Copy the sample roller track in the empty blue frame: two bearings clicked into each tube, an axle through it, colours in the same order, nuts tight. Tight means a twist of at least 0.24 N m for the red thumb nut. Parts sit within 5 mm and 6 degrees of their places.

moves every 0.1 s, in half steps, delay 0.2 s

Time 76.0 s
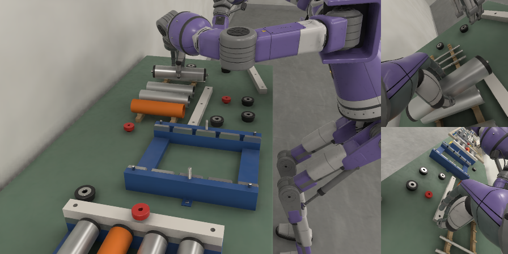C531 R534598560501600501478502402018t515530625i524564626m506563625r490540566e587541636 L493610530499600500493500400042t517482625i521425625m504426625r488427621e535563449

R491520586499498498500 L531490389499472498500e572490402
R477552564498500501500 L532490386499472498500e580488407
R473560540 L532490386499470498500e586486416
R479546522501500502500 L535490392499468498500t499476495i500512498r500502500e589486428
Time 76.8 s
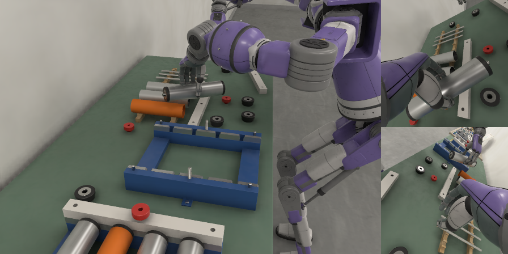C531 R532603586501600500479500402018t515530625i524564626m506563625r490540566e599548643 L509606478499600500540500408042t515483624i521426625m504426625r488426622e575558405

L542496393499458498500
L546498392500456500500
L547498395500454500500
L549500395499452498500
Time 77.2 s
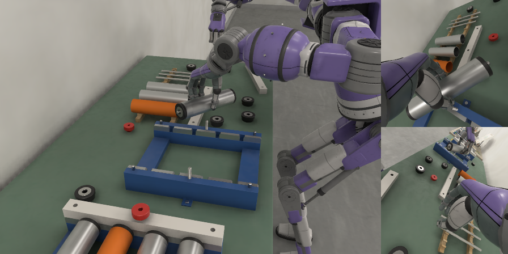C531 R532602586500600501479501402018t515530625i524564626m506563625r490540566e599548643 L516606457499600500564500423042t515483625i521426625m504426625r488426622e594555399

L550502397499448498500
L551504400500448500500e595486514
L546514413500454500500e576494516
L537526432500462500500
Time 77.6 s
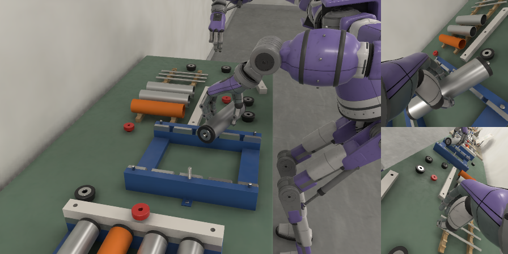C531 R532602586500600501479501402018t515530625i524564626m506563625r490540566e599548643 L528606431500600500589500455042t515483625i521426625m504426625r488426622e623550400

L523538458499476498500
L510540483499490498500
L502524495
L500506500
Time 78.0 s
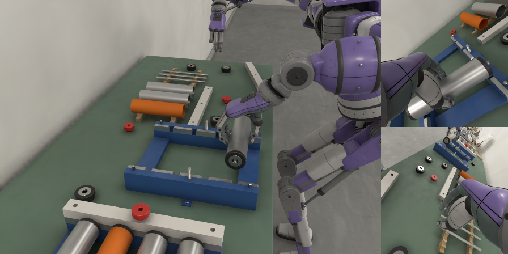C531 R532602586500600501479501402018t515530625i524564626m506563625r490540566e599548643 L535612419500600500597500477042t515483625i521426625m504426625r488426622e630549402

hold
hold
L500498500
L499500498502500499500
L499502498504502500500
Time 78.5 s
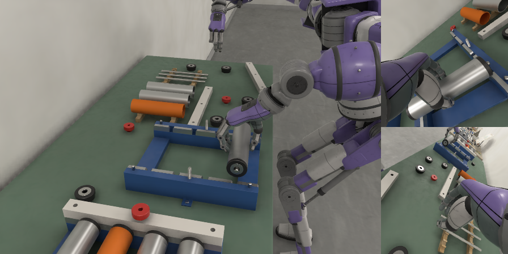C531 R532602586500600501479501402018t515530625i524564626m506563625r490540566e599547643 L535615418500600500598500478042t515483625i521426625m504426625r488426622e630549401

L500502500504502500500
L500504500
L500504500
L500506500
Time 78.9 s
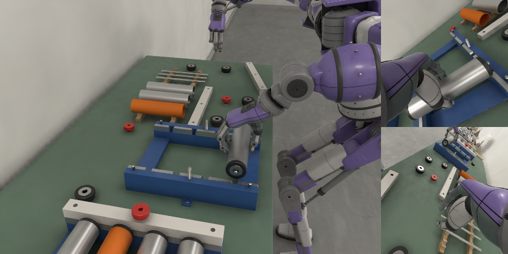C531 R532602586500600501479501402018t515530625i524564626m506563625r490540566e599547643 L535616418500600503597500477042t515483625i521426625m504426625r488426622e629550401

L500508500
L500512500
L501514502
L501514502
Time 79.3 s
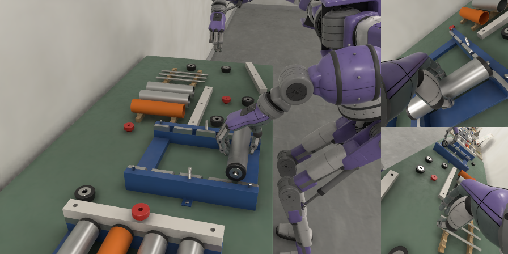C531 R532602586500600501479501402018t515530625i524564626m506563625r490540566e599547643 L535618418500600503597500477042t515483625i521426625m504426625r488426622e629550401

L500514500
L500512500
L500508500
L500504500m500507498r500503499
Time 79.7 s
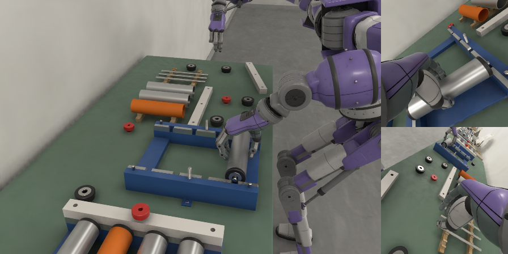C531 R532602586500600501479501402018t515530625i524564626m506563625r490540566e599547643 L535622418500600503597500477042t515483625i521426625m504426625r488426622e628550401

hold
hold
hold
R510516518498500501500t500495500i500504500m500505500 L502504499e504508500
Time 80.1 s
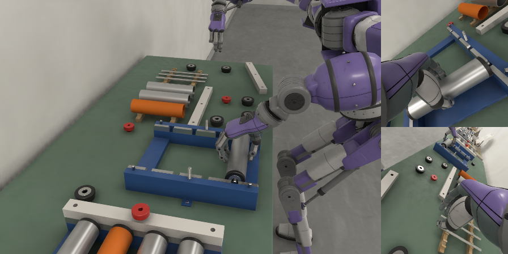C531 R532602586500600501479501402018t515530625i524564626m506563625r490540566e599547643 L535623418500600503597500477042t515483625i521426625m504426625r487426621e627550401

R520534537t500489500i500510500m500511500 L502508499502500499500
R531546554t500485500i500515500m500515500 L500508500
R537554562498500501500t500485500i500515500m500515500 L500510500t500482496i500509498m500505499r500502500
R535554561 Lt500494500i500503500m500502500r500501500
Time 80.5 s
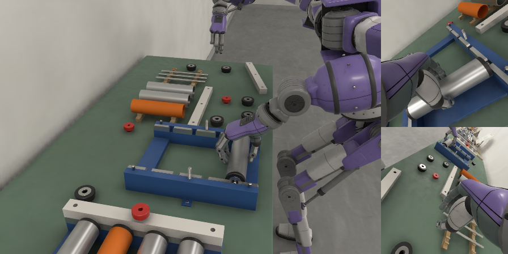C531 R534606590500600500479500402028t515526625i524568626m506568625r490540566e602550644 L535624418500600503597500477042t515483625i521426625m504426625r487426621e627551401

R530548555 Lt500501500i500499500m500499500r500499500
R525536544499500498500 Lt500501500i500499500m500499500r500499500
R518528533 Lt500501500i500498500m500498500r500498500
R510514518500500500500 Lt500502500i500498500m500498500r500497500
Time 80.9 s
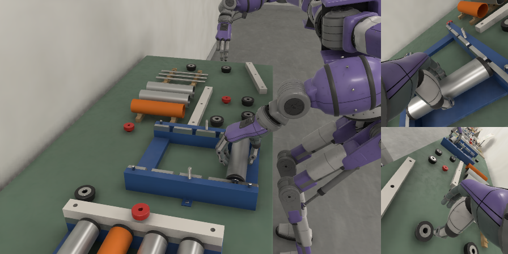C531 R542617602499600499479499402057t515511625i524583626m506583625r490540566e612555647 L535626418500600503597500477044t515484625i521425626m504425626r487425621e627551400

Lt500505500i500495500m500495500r500494500
Lt500504500
L500498500t500501500i500498500m500498500r500498500
L501478502t500500499i500498500m500498500r500498500
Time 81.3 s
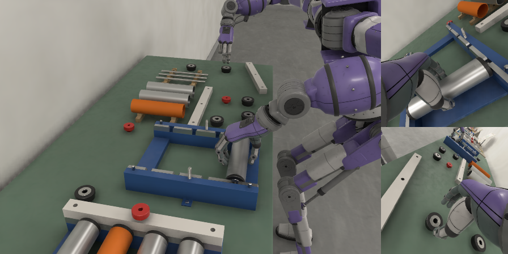C531 R544621607500600498479498402057t515511625i524583626m506583625r490540566e615556648 L535625418500600503597500477050t515487625i521422626m504422626r487422621e627551400

L498456505500502500500
L488440523503512503500
L476434545507522506500
L461452573508534508500e461518490
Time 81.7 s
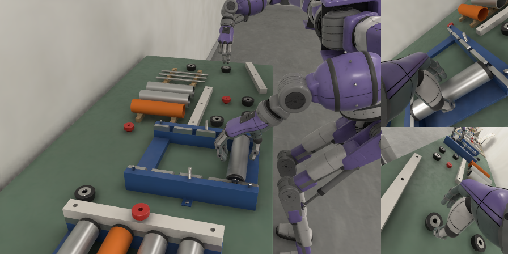C531 R544621607500600498479498402057t515511625i524583626m506583625r490540566e615556648 L535621418500600503597500477055t515488624i521418626m504418626r487418621e628550401

L453472594508544510500e440526486
L449484600509546511500t500500501
L448486602507546512500
L450490602505544511500
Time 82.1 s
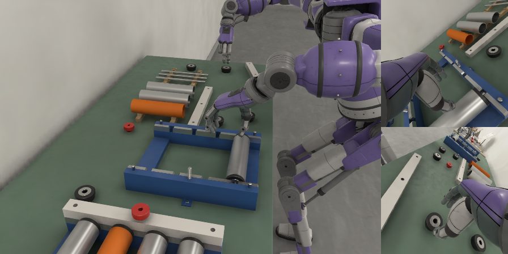C531 R544621607500600498479498402057t515511625i524583626m506583625r490540566e615556648 L527610433496600509589507454055t515489624i521418626m504418625r487418621e621553399

L450492603504542509500
L449494606501542508500
L451498605499542509500
L451500605497540508500
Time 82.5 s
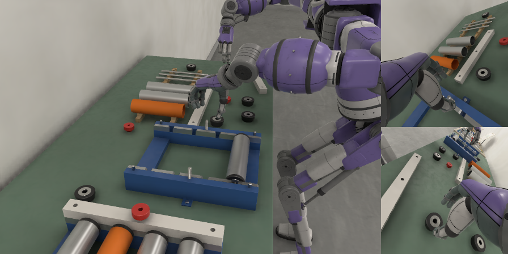C531 R544621607500600499479499402057t515511625i524583626m506583625r490540566e615556648 L515607459493599515564516425056t515489625i521418626m504418625r487418621e594556399

L451502605494540507500e383502543
L453504609493540505500
L452506607493540505500
L454510606493538503500
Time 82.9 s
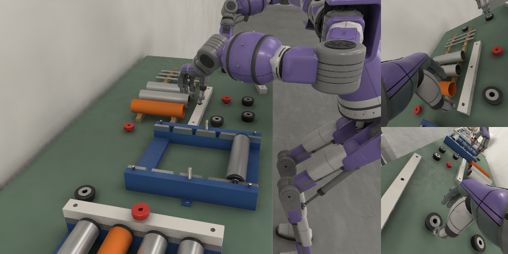C531 R544621607500600499479499402057t515511625i524583626m506583625r490540566e615556648 L504608483492599514536516408056t515489625i521418626m504418625r487418621e568557409

L454510608490538502500
L454512608489536500500
L457514605488534498500e415500618
L461514599488532498500
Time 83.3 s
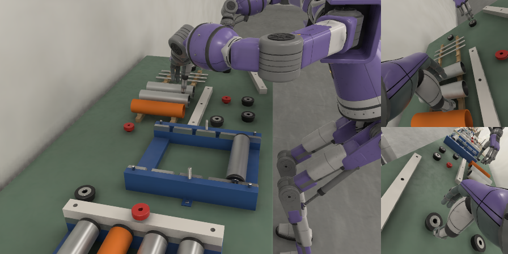C531 R544621607500600499479499402057t515511625i524583626m506583625r490540566e615556648 L495609504495599510511511401056t515489625i521418626m504418625r487418621e550559424

L466512584488526498500
L473512566490520498500
L481508547495516498500
L489504526
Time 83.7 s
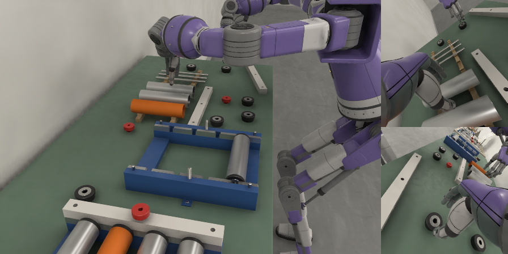C531 R544621607500600499479499402057t515511625i524583626m506583625r490540566e615556648 L486613527499600502485501401056t515489625i521418626m504418625r487418621e533560456

L497502508
hold
hold
hold
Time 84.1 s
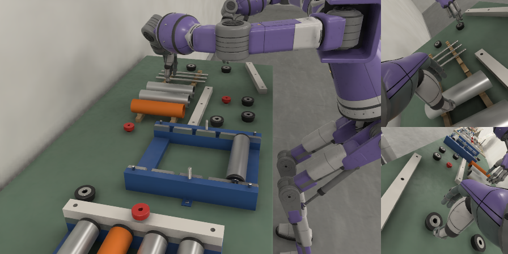C531 R544621607500600498479499402057t515511625i524583626m506583625r490540566e615556648 L484614531500600500479500402056t515489625i521418626m504418625r487418621e531561461

hold
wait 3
R500510500 L500510500
R500520500 L500524500
R498528501 L500534500
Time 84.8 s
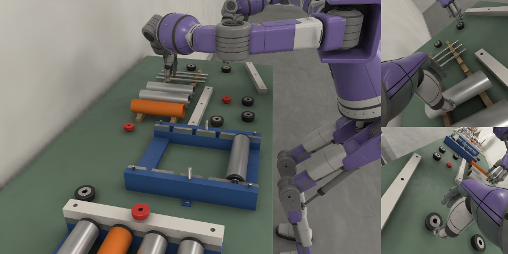C531 R544621607500600498479498402057t515511625i524583626m506583625r490540566e615556648 L484614531500600500480500402056t515489625i521418626m504418625r487418621e531561461

R498532501 L500538500
R500530500 L500538500e502512504
R502526499t500503500i500498500m500497500 L500532500
R500522500t500505500i500499500m500498500 L500526500
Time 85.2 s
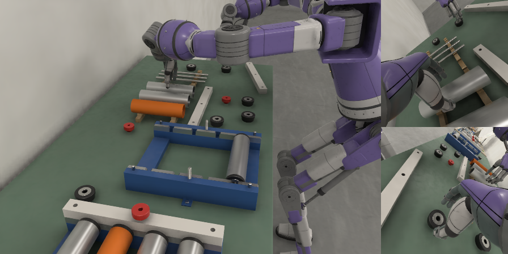C531 R544626607500600498479498402057t515511625i524583626m506583625r490540566e613558648 L484620531500600500480500402056t515489625i521418626m504418625r487418621e532565462

R500516500t500511499i500496499m500495499r500500498 L500522500
R500508500t500502500i500500499m500499500r499500500
Rt500497500i500499500r500500501 L500502500
Rr500500501
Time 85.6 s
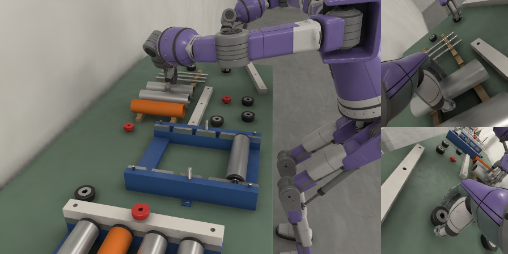C531 R544631607500600498479499402050t515516624i524581626m506580625r490540566e612559648 L484626531500600500480500402056t515489625i521418626m504418625r487418621e532567463

hold
Rt500503500i500497500m500497500 Lt500498500i500503500m500503500r500503500
Rt500505500i500495500m500495500 Lt500496500i500505500m500505500r500505500
Rt500505500i500495500m500495500 Li500505500m500505500r500505500
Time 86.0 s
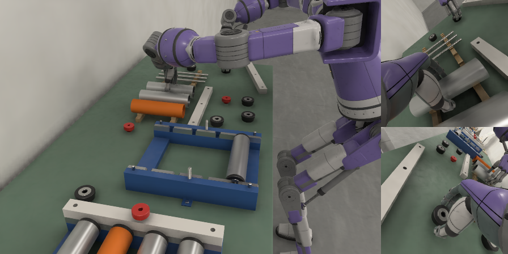C531 R544631607500600499479499402052t515513624i524580626m506580625r490540566e612559648 L484627531500600500480500402055t515489625i521418626m504418625r487418621e532567463

Rt500505500i500494500m500495500 Lt500496500i500505500m500505500r500505500
Rt500501500i500499500m500499500 Lt500496500i500506500m500505500r500505500
Rt500508499i499496499m500497499r500500499 Lt500496500i500506500m500506500r500505500
Rt501516497i499493498m500493498r500500497 Lt501496499i500502499m500501499r500505500
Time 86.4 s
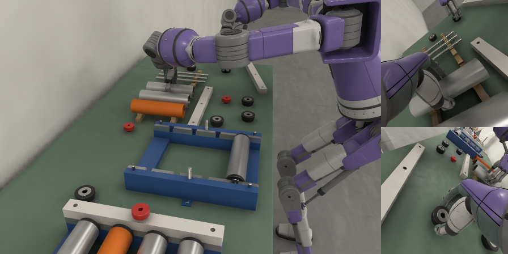C531 R544631607500600499479499402043t515517625i524575626m506575626r490540566e612559648 L484627531500600500480500402045t515485625i521425626m504425626r487425622e532567463

Rt502521495i499490498m500491497 Lt501486498i500506499m501503499r500501500
Rr500500497 L499502498498500501500t502477495i500510498m501505498r500503499
Rt502520495i499488498m500490497r500500497 Lt502476494i500512497m500506498
Rt501520496 L500500500t502476495i499515497m500509498
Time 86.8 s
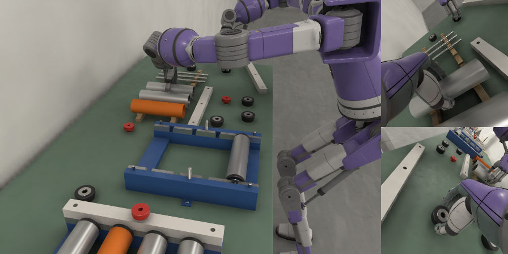C531 R544631607500600499479499402040t515519624i524575625m506574625r490540563e612559648 L484627531500600500480500402042t515483624i521426626m504425625r487425622e532567463

Rr500500497
hold
Ri499489498r500501497
hold
L500496500
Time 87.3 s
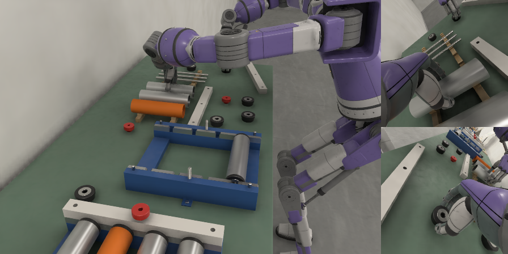C531 R544631607500600499479499402040t515519624i524574625m506574625r490540559e612559648 L484627531500600499479499402042t515483624i521426625m504426625r487426621e532567463

Rr500501498 L500476500
L501452502502498499500
L506428508505494491500t500475494i500514497m500507498r501503500
L512414519512488482500e497468497
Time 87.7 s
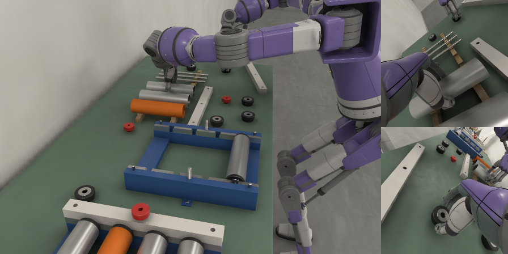C531 R544632607500600499479499402040t515519624i524574625m506574625r490542556e612559648 L484623531500600500480500402042t516483624i521426625m504426625r487426621e532565462

L520428531518480471500
R500498500 L527452538522474460500
R500484500 L531466543525468457500
R498466501501500502500 L533468542525466457500
